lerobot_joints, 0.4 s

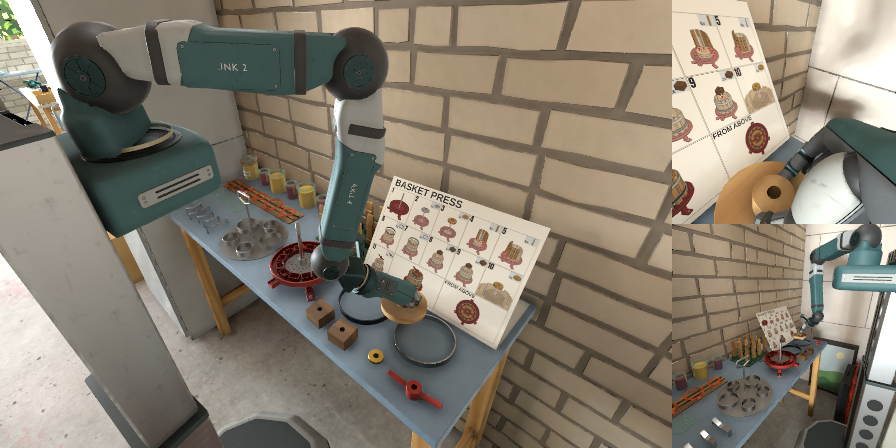R joints 46 88 108 -64 47, 394 -293 930, 53 8 -84, 15 -99 0, 21, tips 15 21 124, 14 70 125, 7 45 63. Torso joints 989. Base. Camera -139 -568 1535, 63 55 -55, 62 -78 -7
{"j1.pos": 45.8, "j2.pos": 87.8, "j3.pos": 108.3, "j4.pos": -64.0, "j5.pos": 46.8, "grip.pos": 22, "thumb_x.pos": 15.4, "thumb_y.pos": 21.3, "thumb_z.pos": 124.4, "index_x.pos": 14.4, "index_y.pos": 69.5, "index_z.pos": 125.4, "middle_x.pos": 6.6, "middle_y.pos": 44.8, "middle_z.pos": 63.0, "t1.pos": 988.6, "forward.pos": 0.0, "left.pos": 0.0, "turn_left.pos": 0.0}

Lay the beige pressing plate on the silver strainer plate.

{"j1.pos": 33.2, "j2.pos": 82.3, "j3.pos": 124.3, "j4.pos": -74.2, "j5.pos": 47.6, "grip.pos": 6, "thumb_x.pos": 17.4, "thumb_y.pos": 42.4, "thumb_z.pos": 119.4, "index_x.pos": 17.6, "index_y.pos": 48.5, "index_z.pos": 119.4, "middle_x.pos": 6.6, "middle_y.pos": 44.1, "middle_z.pos": 63.4, "t1.pos": 988.7, "forward.pos": 0.0, "left.pos": 0.0, "turn_left.pos": 0.0}
